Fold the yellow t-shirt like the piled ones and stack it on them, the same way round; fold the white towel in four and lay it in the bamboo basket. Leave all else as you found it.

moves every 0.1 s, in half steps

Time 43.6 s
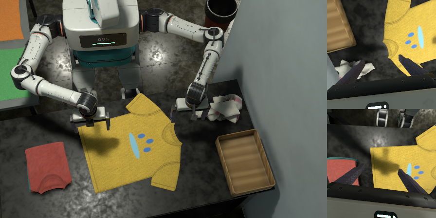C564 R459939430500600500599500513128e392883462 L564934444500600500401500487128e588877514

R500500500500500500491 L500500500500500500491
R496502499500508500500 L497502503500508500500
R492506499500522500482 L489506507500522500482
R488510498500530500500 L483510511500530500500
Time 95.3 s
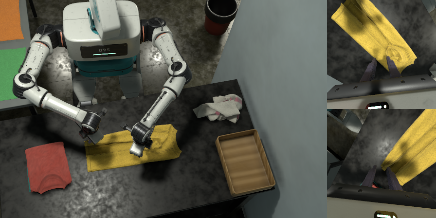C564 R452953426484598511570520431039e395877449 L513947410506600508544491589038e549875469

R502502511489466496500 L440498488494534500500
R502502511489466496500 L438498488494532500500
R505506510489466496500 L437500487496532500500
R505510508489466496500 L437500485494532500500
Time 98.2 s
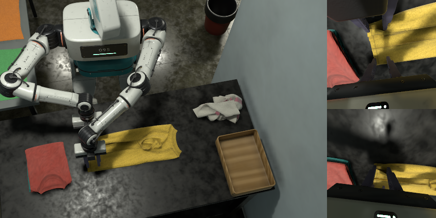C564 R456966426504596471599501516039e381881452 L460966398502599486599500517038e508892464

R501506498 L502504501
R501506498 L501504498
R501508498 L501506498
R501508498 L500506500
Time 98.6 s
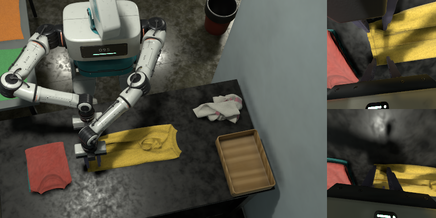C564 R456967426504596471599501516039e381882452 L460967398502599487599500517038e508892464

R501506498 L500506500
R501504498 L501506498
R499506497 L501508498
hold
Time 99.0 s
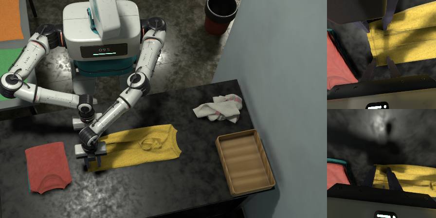C564 R456969425504596471599501516039e381882452 L461969398502599487599500517038e508893464

L500506500
R501506498
R501506498499500502493 L501506498500500500494
L501508498
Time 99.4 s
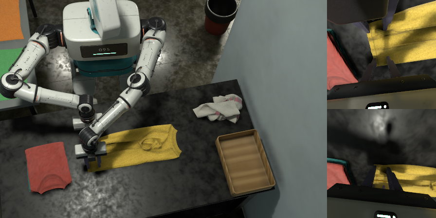C564 R456969425504596471599501516039e382882451 L461969398502599486599501517038e508893464

R498506499500500500500
R498508499500500500504
hold
hold
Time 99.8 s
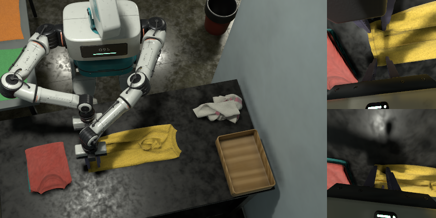C564 R456969425504595470599501516032e381883451 L461969398502599486599501517032e508893464

R498508499502500501496 L500508500500500500495
hold
R498508499502500501495
hold
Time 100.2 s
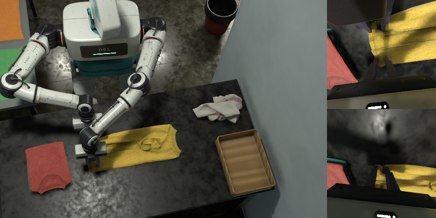C564 R456969425505596471599500517028e381883451 L461969398501599486599501517028e508893463

hold
hold
R498508499499500502494 L500506500501500498495
L500508500
hold
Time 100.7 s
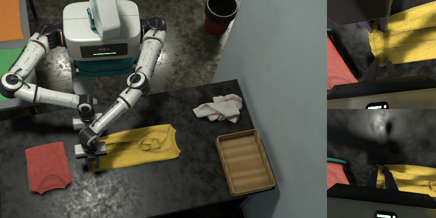C564 R456969425504595470599501517022e381883451 L460969398502599486599500517028e508893464

hold
hold
hold
R498508499502500501495 L500508500500502500494
hold
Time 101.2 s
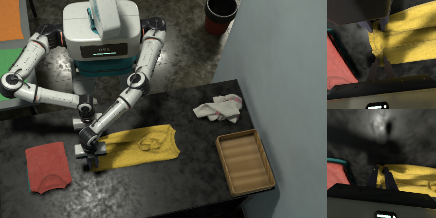C564 R456969425504595470599501517022e381883451 L460969398502599486599501517018e508893464

hold
L502510501
hold
hold
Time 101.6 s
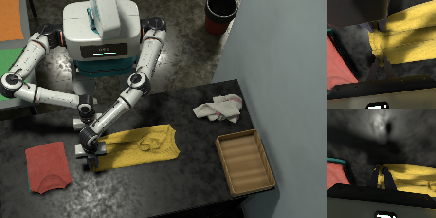C564 R456969425505595471599501517018e381883451 L460969398502599485599501516018e509893463

R498510499500500500495 L500508500503500499495
hold
L500510500
R497508501501502503500 L500510500500500500500
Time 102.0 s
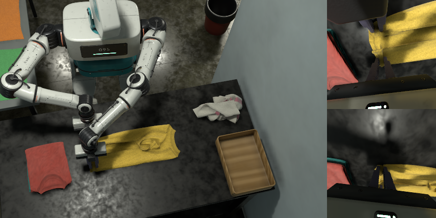C564 R456969425505595470599500517014e381883451 L460969398502599486599500516018e508894464

hold
R498510499502500501500
R497510501502500501493 L502508501501500498493
R497508501502500501493 L502508501501500498493
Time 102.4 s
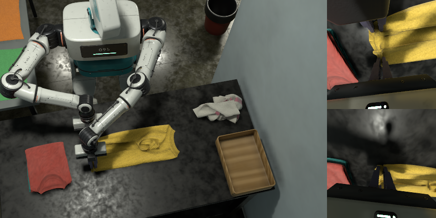C564 R456969425504595470599501516014e382883451 L460969398502599486599501517007e508894464

R497510501502500501493
L502510501
hold
R497508501
hold
R498510499 L502508501
hold
hold
R497508501
L502510501
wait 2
R498510499
L502508501
hold
R497508501
L502510501
hold
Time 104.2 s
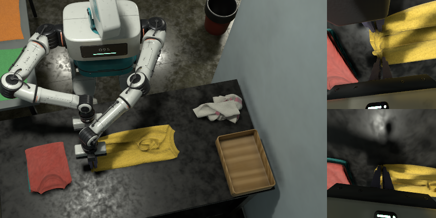C564 R456969425504595471599500516007e381883451 L460969398502599486599500517007e508894464

hold
R498510499
L502508501
hold
R497508501
L500510500
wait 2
R498510499 L501508503
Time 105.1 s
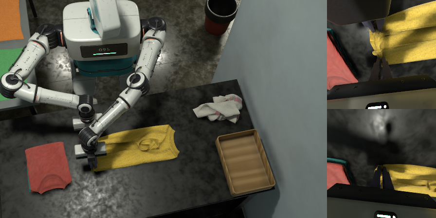C564 R456969425504595471599501516007e381883451 L460969398502599486599500517007e508894464

hold
L500510500
R497508501
hold
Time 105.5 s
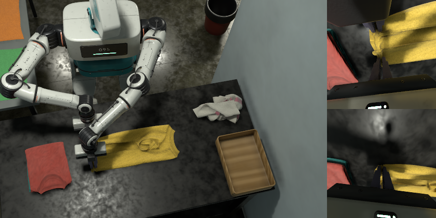C564 R456969425504595471599501516007e381883451 L460969398502599486599500517007e508894464

L500508500
R497510501
hold
hold
hold
hold
hold
R497508501
hold
hold
R498510499
hold
R497508501
hold
hold
R497510501
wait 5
R496502505 L500500500
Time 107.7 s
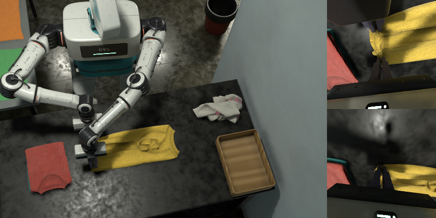C564 R456969425504595471599501516007e381883451 L460969398502599486599500517007e508894464

R495494509 L500492500501500503500
R495484509501500503500 L496486499500500506500
R492476510503500503500 L492478499498500510500
R488476510503500503500 L488474498500500513500
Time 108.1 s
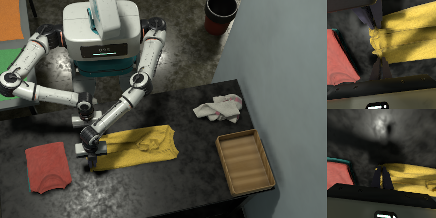C564 R455965427503596472599502516007e380881452 L460966398498599486598504517007e511892463

R484476509503500503500 L486474497500500513500
R480474508502500505500 L482476497500502513500
R479474505502500505500 L480474497500502513500
R475476504 L478476496500500513500
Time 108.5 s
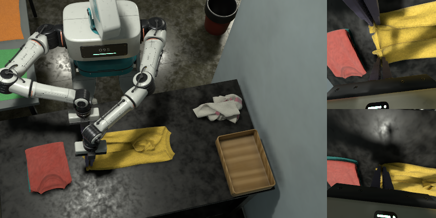C564 R450959429500596474599505517007e378878454 L455959397487598486598515516007e513890463

R473478503503500503500 L476478495500500513500
R471480502503500503500 L474480497500500513500
R470480500502502505500 L472480496499500515500
R470484500502502505500 L472482496500500513500
